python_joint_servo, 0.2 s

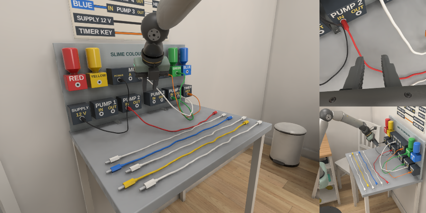R joints -5 24 12 102 -48 35 74, 643 76 178, 53 -22 -82, -40 -92 -1, 26. Torso joints 432. Camera 127 422 287, 76 -58 -28, -61 -79 -4
arm.servo_j([-0.088, 0.413, 0.211, 1.777, -0.836, 0.617, 1.286])
arm.gripper.move(0.026)
torso.move(0.432)

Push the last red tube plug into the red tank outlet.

arm.servo_j([-0.065, 0.343, 0.175, 1.839, -0.805, 0.658, 1.333])
